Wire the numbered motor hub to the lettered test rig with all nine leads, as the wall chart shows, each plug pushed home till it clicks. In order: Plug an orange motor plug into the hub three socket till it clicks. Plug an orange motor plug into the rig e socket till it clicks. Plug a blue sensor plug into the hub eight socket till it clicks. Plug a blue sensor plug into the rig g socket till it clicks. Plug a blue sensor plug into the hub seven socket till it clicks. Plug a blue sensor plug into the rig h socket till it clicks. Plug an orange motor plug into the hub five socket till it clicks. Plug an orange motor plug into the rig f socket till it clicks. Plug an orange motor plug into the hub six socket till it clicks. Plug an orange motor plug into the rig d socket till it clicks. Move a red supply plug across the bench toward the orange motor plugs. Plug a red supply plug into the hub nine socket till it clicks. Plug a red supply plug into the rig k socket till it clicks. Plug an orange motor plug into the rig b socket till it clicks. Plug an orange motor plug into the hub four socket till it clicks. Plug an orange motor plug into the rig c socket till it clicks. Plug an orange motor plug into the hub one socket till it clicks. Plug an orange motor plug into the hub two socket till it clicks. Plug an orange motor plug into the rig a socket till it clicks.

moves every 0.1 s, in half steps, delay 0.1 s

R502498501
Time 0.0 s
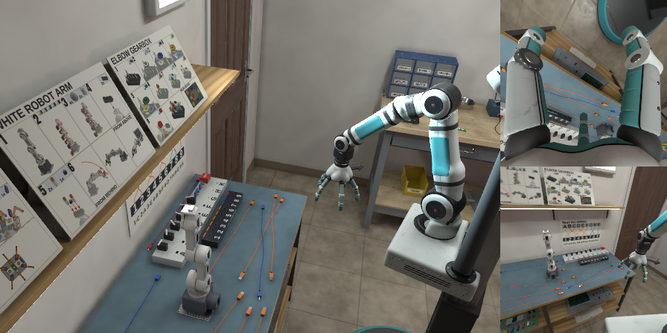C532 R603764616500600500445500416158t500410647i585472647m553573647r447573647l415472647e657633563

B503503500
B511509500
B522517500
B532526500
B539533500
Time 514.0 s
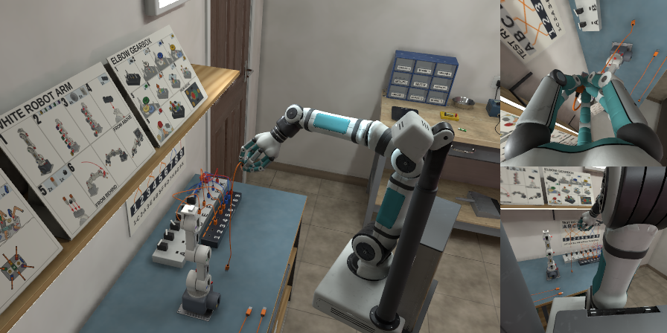C532 R508708574435575491518504402011t500488644i510497644m507510644r495515646l485490646e625656512

hold
hold
hold
hold
hold
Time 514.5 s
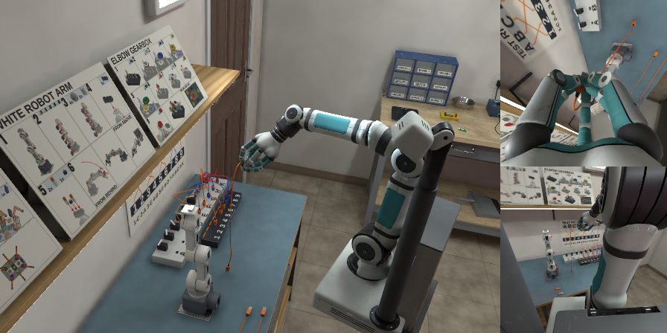C532 R508708574435575491518504402011t500488644i510497644m507510644r495515646l485490646e625656512

hold
R508496507498502499500
R517494517499504497500
R527492525500504496500
R535488533500506494500
R545486543499508491500
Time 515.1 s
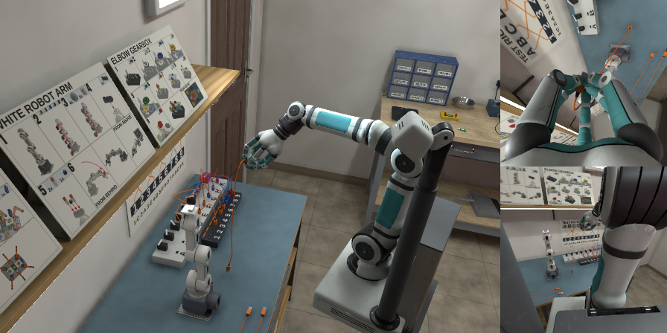C532 R514706580438578494513502401011t500488644i510497644m507510644r495515646l485490646e625656512

R552488548499510491500
R555494551499510491500
R555500551497510490500
R552512554497510490500
R545524556498510493500
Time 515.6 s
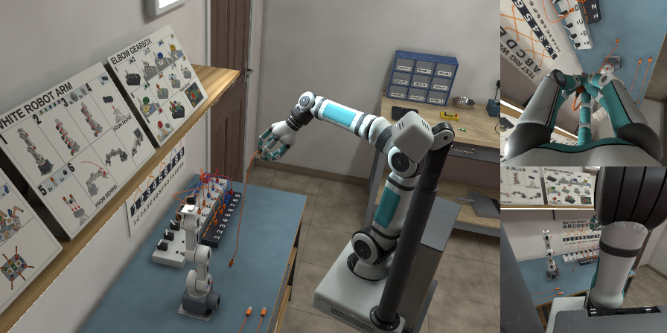C532 R529707595444583497504500400011t500488644i510497644m507510644r495515646l485490646e622656512

R533538554500508496500
R520548553
R509554553499504497500
R503556553
R493556551498504499500
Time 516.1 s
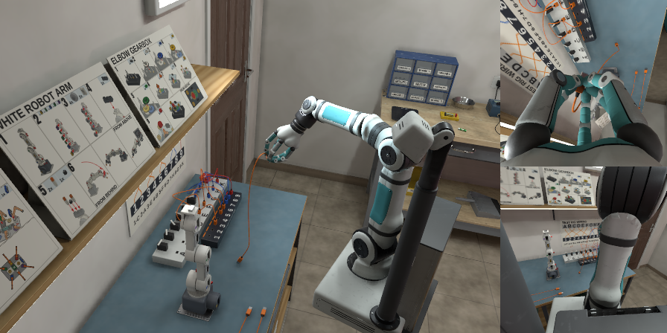C532 R532719608446584498500499400011t500488644i510497644m507510644r495515646l485490646e616655521

R485554550497508501500
R476554544497510501500
R466554538496510500500
R457550528495512502500
R449548521495512502500
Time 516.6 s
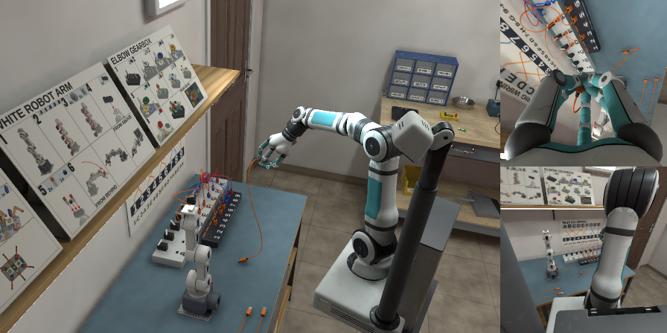C532 R522735620445583500491494401011t500488644i510497644m507510644r495515646l485490646e608657534

R444544512493514502500
R440544507493514502500
R440540500493514502500
R438538495492514503500
R438536489494514504500
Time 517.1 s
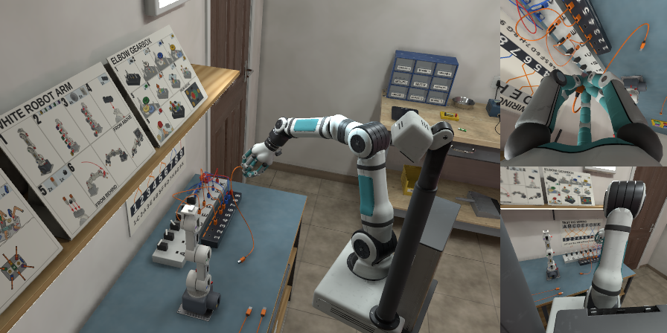C532 R507746621444583500480487403011t500488644i510497644m507510644r495515646l485490646e599660543

R439536487495514502500
R438534482493514502500
R437534480493514502500
R438532476493514502500
R440532472493512502500
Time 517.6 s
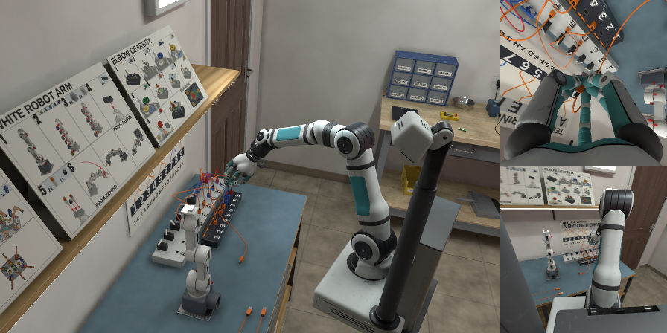C532 R489757616444583502467480408011t500488644i510497644m507510644r495515646l485490646e590664548

R441532471493512502500
R441532469494512504500
R441530469494512504500
R442532467493512502500
R443534465493512502500
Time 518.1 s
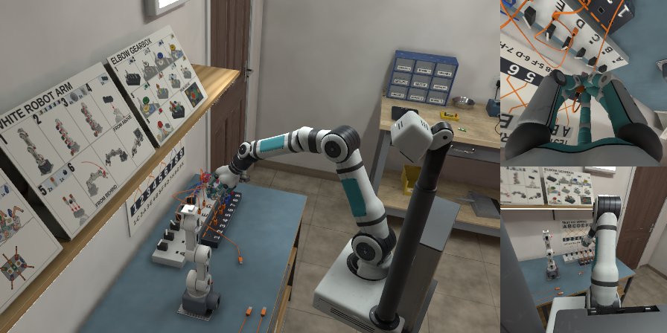C532 R472766608443582503457474413011t500488644i510497644m507510644r495515646l485490646e579669549

R445534464495512502500
R447534465495510502500
R450536463495510502500
R452542464495510502500
R456548464495510502500
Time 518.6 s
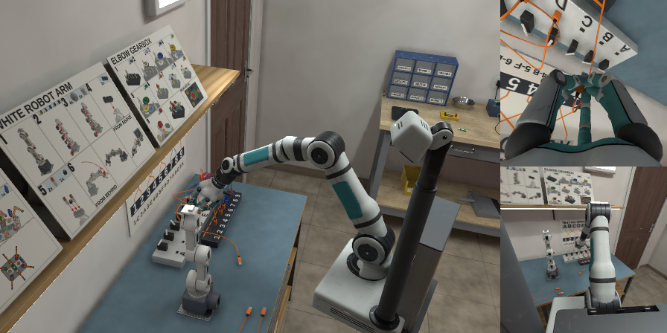C532 R457777598442582505449469420011t500488644i510497644m507510644r495515646l485490646e569675549

R465554469496508500500
R474560473497506501500
R484566481497504501500
R494568489
R500562496
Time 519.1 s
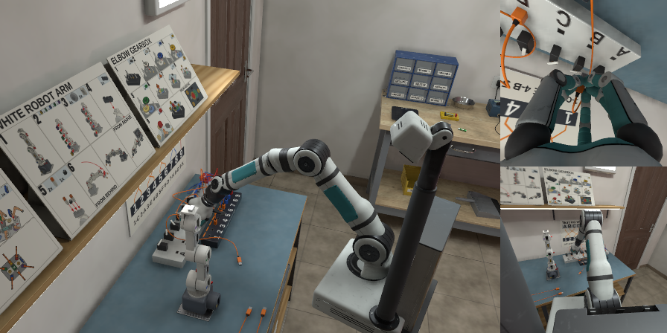C532 R450795591443582505445467423011t500488644i510497644m507510644r495515646l485490646e559683550

R501552498
R502540501
R504528501
R504512501
hold
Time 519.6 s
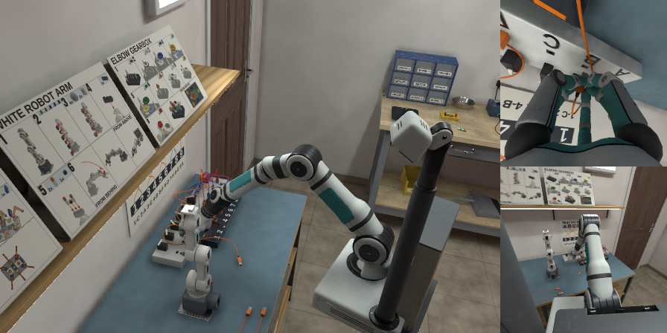C532 R450805591443582505445467423011t500488644i510497644m507510644r495515646l485490646e555688552

R503498499
hold
R504500501
R507506503500502500500
R509512504500504500500
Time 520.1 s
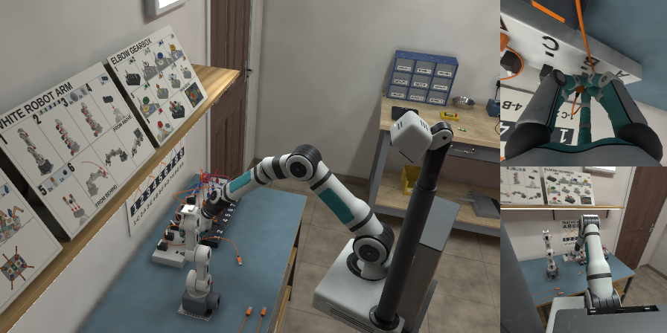C532 R450806591443582506445467424011t500488644i510497644m507510644r495515646l485490646e555688552

R502512501
R494506500
R492502499
R494502500
R494504500
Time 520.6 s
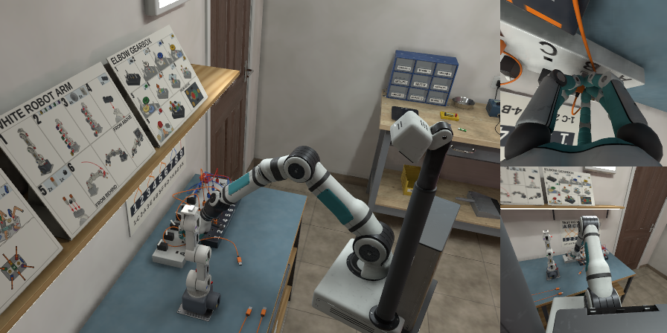C532 R448808591443582506444467424011t500488644i510497644m507510644r495515646l485490646e554690552

R494502500
R496500499499500502500
R496500499
R499502502
R503504503
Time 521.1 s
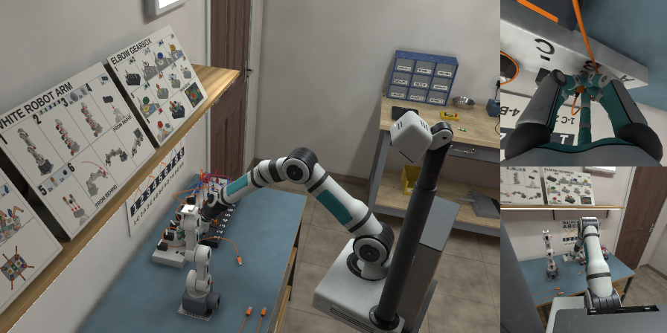C532 R447809591442581506444466424011t500488644i510497644m507510644r495515646l485490646e552692552

R505504504
R506502502
R504504500
R505504498
R505502498497498492500
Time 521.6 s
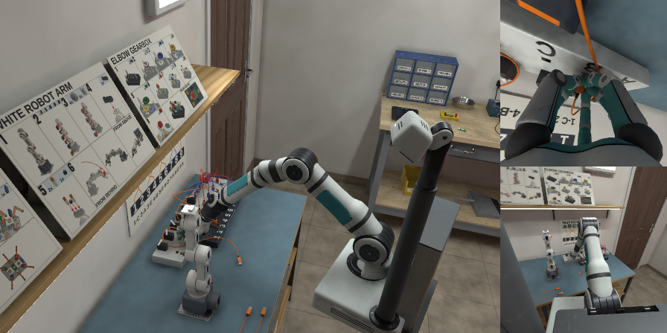C532 R447810592442581506444466424011t500488644i510497644m507510644r494515646l484491646e552692553

R505498498494496483500
R505496498490496475500
R505496498490494470500
R506498500488494470500
R506498502490496477500
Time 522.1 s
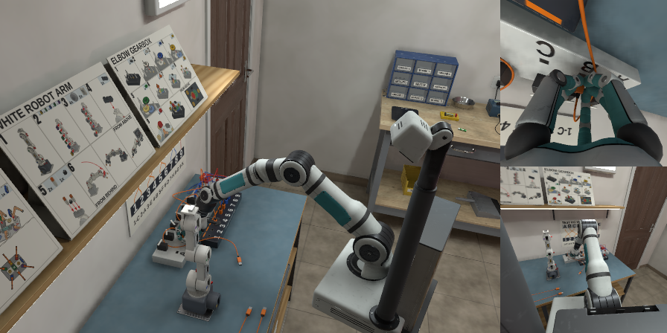C532 R448809591461592497441473424011t500488644i510497644m507510644r495515646l484490646e550696554

hold
R503498499499500497500
hold
Rt500499500i501500500m501501500r499494498l503505498
R502498501
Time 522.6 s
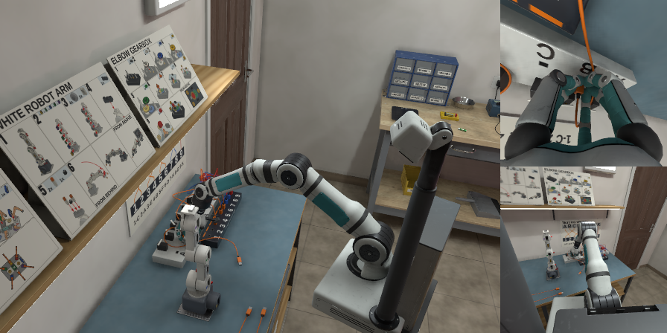C532 R449809591466594495440474424012t500487645i510497644m507510644r494515646l484490646e549698554

R504498501499500497500
R504498501498498495500t500502500i497501499m498498499r500492497l506507497
R502500501496492488500t500502499i496501498m498497498
R501500503493486478500
R503500503492486476500i498501499m499498499l505506497
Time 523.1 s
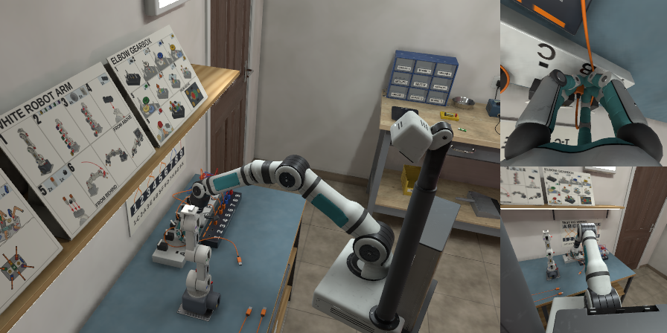C532 R449809591478597490442478421011t500488644i510497644m507510644r494515646l484490646e546703556

R504502501492490477500t500499500i501500500m500500501r499494498l503505498
R503502499495500485500t500499501
R503502497498512495500t500501500i498501499m498498499r500492497l505507497
R506500496498518499500i496501498m498497498r501492497
R506500496500518500500t500502499r501491497
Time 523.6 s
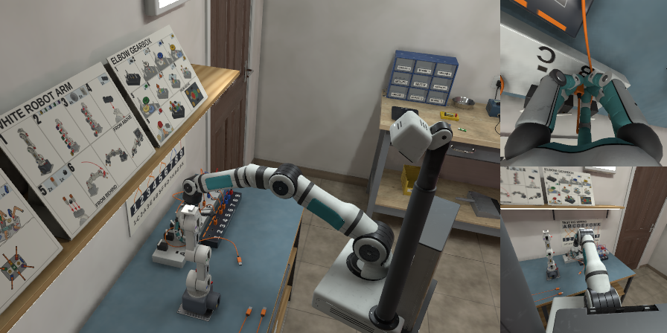C532 R450810591486598487437481425011t500487645i510497644m507510644r494515646l484490646e543709557

R503500497500506500500t500502499
R500500500500490500500
R501500503500488500500l507507496
R502500501
Rl506507497
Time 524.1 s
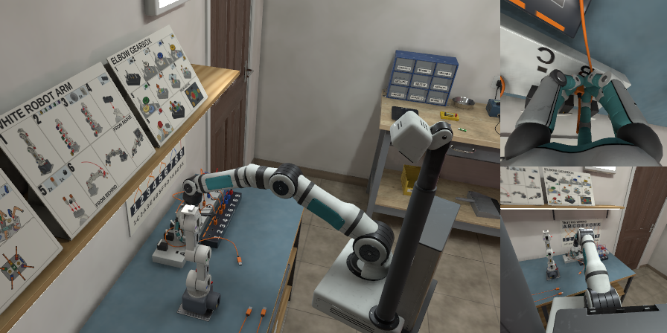C532 R449810591486598487438481424010t500488644i510497644m507510644r495515646l485490646e543710557

hold
Rr501492497l506506497
Rt500501500i498501499m499499499r501493497l505505497
R503498499t500498501i502500501m501501501r498496499l502504499
R504498500t500493502i508497502m504506502r495502500l497502500
R507498498t500496501i506498502m502504502r496500500l499503500
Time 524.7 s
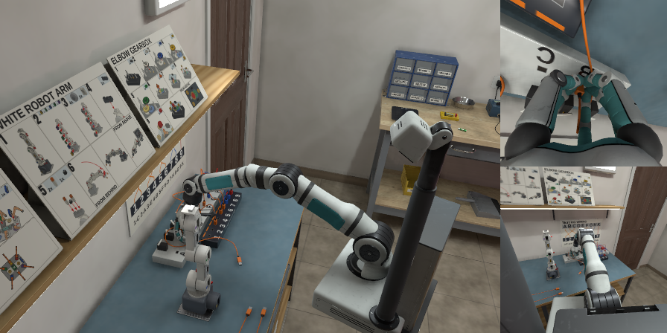C532 R449810591486598487438481424012t500487645i511496644m508510645r495515646l485490646e543710557

R508500497t500494501i507498502m503506502r494502500l497503500
R508498497t500498500i503499501m501502501r495500500l499504500
R508498497t500495501i505498501m503504501r492502500l495504500
R509500499t500498500i502499500m501501500r494499500l498505500
R507500498t500496500i504499500m503504500r493502500l496504499
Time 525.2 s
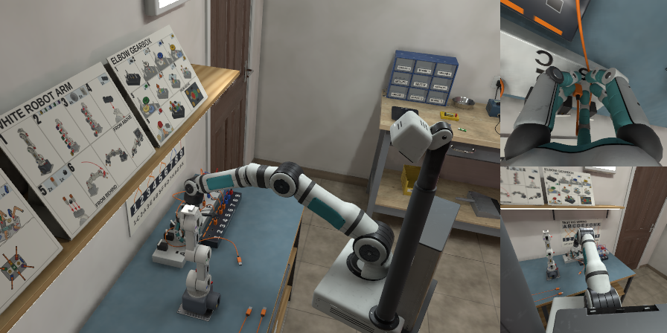C532 R451810590486598487438481424026t500479647i519494647m512516647r488519646l478492647e544708556

Rt500494500i506498500m504505500r492504500l494502499
R495496502500496500500t500493500i507498500m505506500r492506500l492501499
R482492508500490500500r493505499
R474490511500488500500r496504500l495500500
R476492512498490499500r502500500l500498500
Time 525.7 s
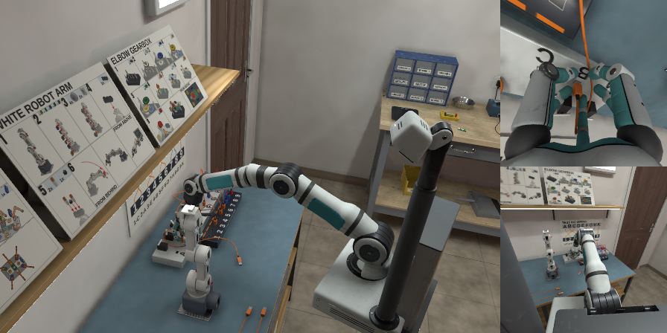C532 R448809591487598487442481421043t500472646i526491646m516522647r479524646l470494646e542713557

R484492507499492502500r505498501l503498500
hold
R502496501
Rm499499500l500499500
Rt500504500i496501500m497497500r502497500l503500500
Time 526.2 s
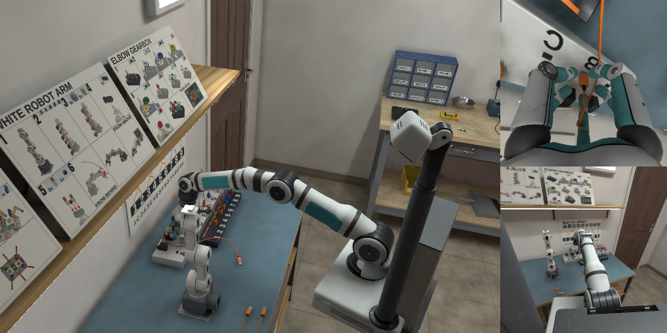C532 R445808592487598486446481418041t500471646i527491646m517523647r483523647l472491646e541716558

Rt500505500m497496500r504495500l504501500
Ri496502500m497496500
Rt500505500i495502500m497496500r504495499l504501500
Rt500505500i495502500m497496500r504495499l504501500
Rt500505500i495501500m497495500r503495500l504501500
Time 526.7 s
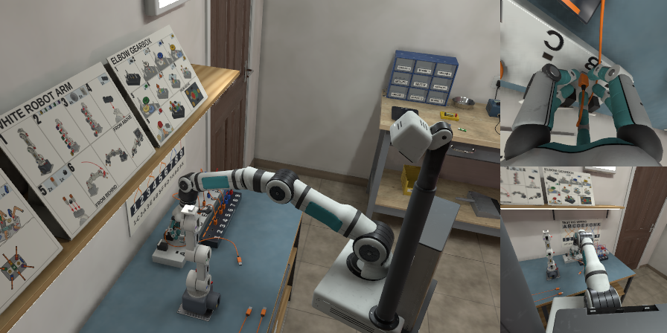C532 R445808592487598486446481418028t500478647i522493647m513518647r487518647l476492646e541716558

Rt500505500i495502500m497495500r503496500l504502500
Rt500505500i495502500m497495500r503496500l504502500
Rt500505500i495502500m496495500r503496500l504502500
Rt500499500i495502500m496495500r503496500l505501500
Rt500498500m496495500r503496500l505501500
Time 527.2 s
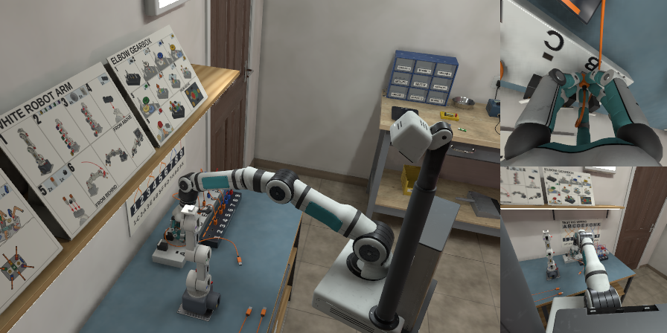C532 R445808593487598486446481418014t500484647i515495647m509512647r491512647l482494647e541716558

Ri499500499m499499499r504495500l505501500
Rr501499500l505502500
Rr501500499l505502500
Rm500500499l505502499
hold
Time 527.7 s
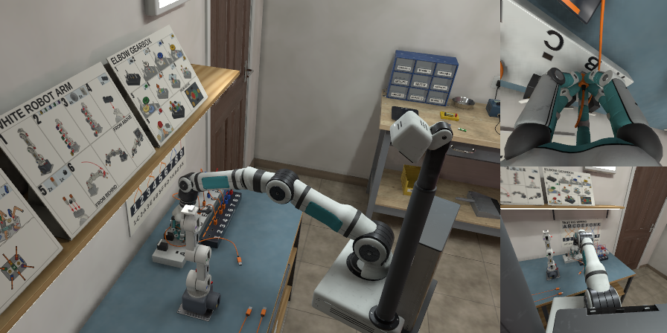C532 R445808592487598486446481418013t500482647i515495647m508511647r492510647l488496647e541716558

Rt500509496i488504494m492489493r508488493l512504493
Rt500519489i475509482m484478482r517477481l525508481
Rt500524484i468511474m480472474r520471473l531510473
Rr520473473
hold
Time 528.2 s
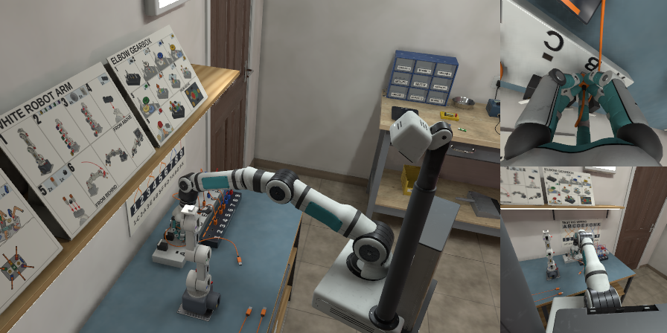C532 R445809592487598486446481418007t500485646i514495646m507509646r494507646l491497646e541716558

R504496500l529510475
hold
hold
hold
hold
hold
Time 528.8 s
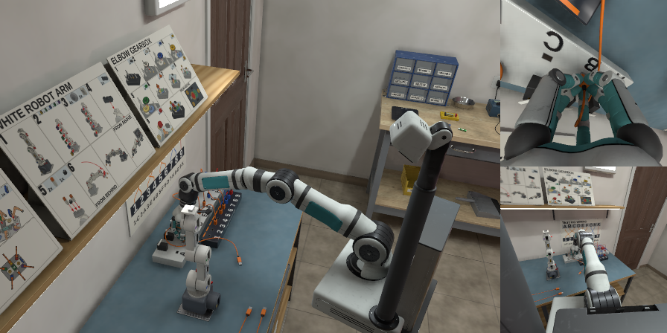C532 R446809592487598486446481418007t500485645i514495646m507509646r494507646l491497645e541716558

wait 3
R503498499
hold
R504500500
R504504500
R506508500i468511474m480473474r520473473l530510474
R507512498t500525483i465512470m479471470r522471469l533511470
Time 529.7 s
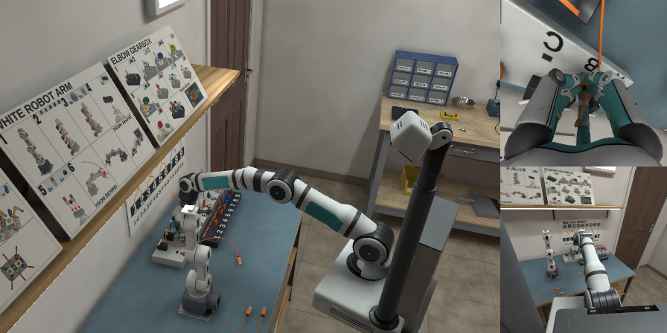C532 R446809592486598486446481418007t500485645i513495646m507509646r494507646l491497645e541716558

R507516498t500525482m479471469r522471468l533511469
R508520497
R510522497
R510522497
R510522497
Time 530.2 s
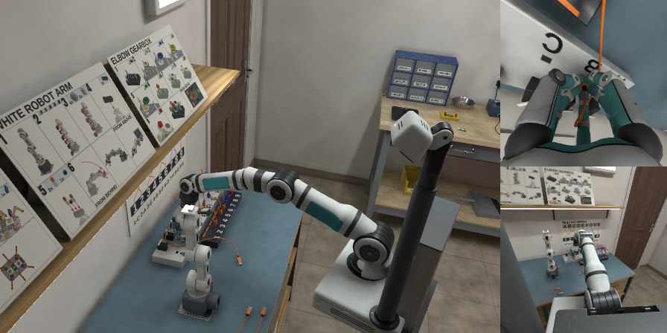C532 R446810592486598486446481418007t500486645i513496646m506509646r495507646l491497645e541716558

R510522497
hold
R510522497
hold
hold
R507510498t500523484i466511472m480471471r521471470l531510472
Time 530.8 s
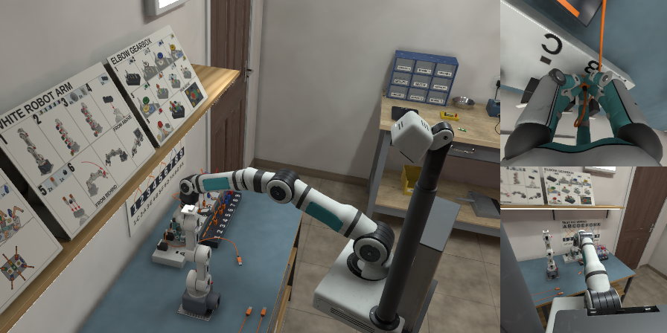C532 R446811592486598486446481418007t500486645i513496646m506509646r495507646l491497645e541716558

R504500500500500500500t500513491i478507483m487482483r513482483l519506484
R502498501t500498499i498500496m500500496r499501496l498499497
Rt500489501i510496500m508511500r491513500l485495501
R504496501t500488502i512496501m510513501r490515501l483495502
Rt500488503i513496503m510513503
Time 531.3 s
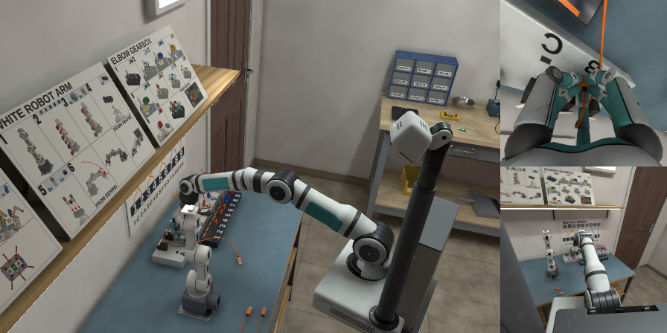C532 R446811592486598486446481418025t500477645i520493645m512516645r489516645l481494645e541716558

R504494500t500496502i506498502m504506502r496506502l494498502
Rt500500501i501500501m501501501r499501501
R502494501t500502500i499500500
R502492501t500501499m499498500
R502486501
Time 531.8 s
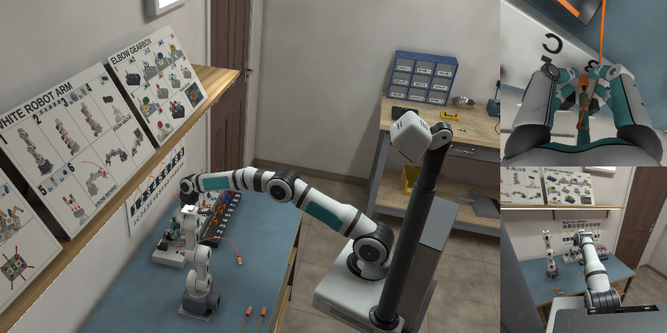C532 R446809592486598486446481418036t500474647i525492647m516522647r485521647l475492647e541715558

R503480499t500499500m500500499r499500500l499500500
R503472499t500496500i504499500m503503500r497503500l496499500
R504464500t500494500i505498500m504505500r497505500l495498500
R511448498r497504500
R519434496
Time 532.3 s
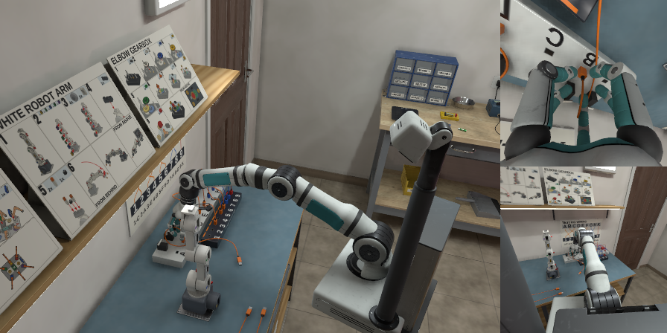C532 R446801592486598486446481418046t500469647i529490647m518525647r482525647l471491647e543710557

R524428494
R524428494
R523428496
R523428496
R524430494
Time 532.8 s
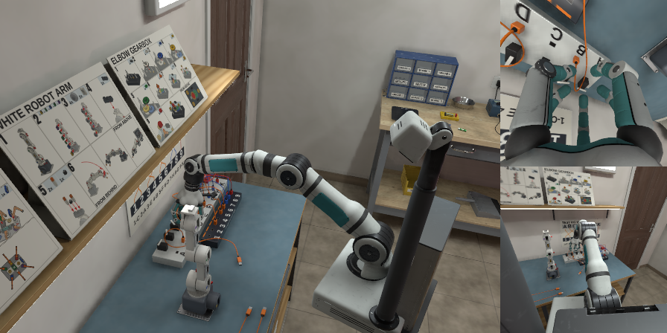C532 R453780590485598487446481418048t500468647i530490647m519526647r481526647l470490647e550696554

R521434495
R514458497
hold
R502500501
hold
